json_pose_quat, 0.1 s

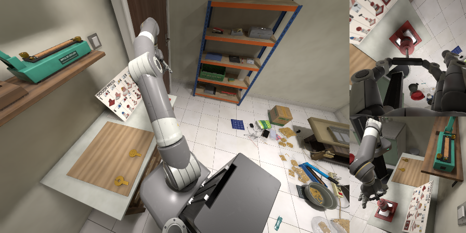R 649 -363 1134, -1 -3 -100, -27 -96 3, 75, tips 0 -51 176, 30 94 177, 0 47 178, -30 105 172. Base. Camera -7 103 1627, 44 -43 -79, -71 -71 0
{"arm": {"position": [0.649, -0.363, 1.134], "rotation": [0.013, 0.991, -0.135, -0.002], "gripper": 0.075, "thumb": [0.000, -0.051, 0.176], "index": [0.030, 0.094, 0.177], "middle": [0.000, 0.047, 0.178], "ring": [-0.030, 0.105, 0.172]}, "base": [0.000, 0.000, 0.000]}

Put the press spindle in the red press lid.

{"arm": {"position": [0.649, -0.363, 1.135], "rotation": [0.013, 0.991, -0.134, -0.002], "gripper": 0.061, "thumb": [0.000, -0.049, 0.176], "middle": [0.000, 0.043, 0.178], "ring": [-0.030, 0.106, 0.171]}}
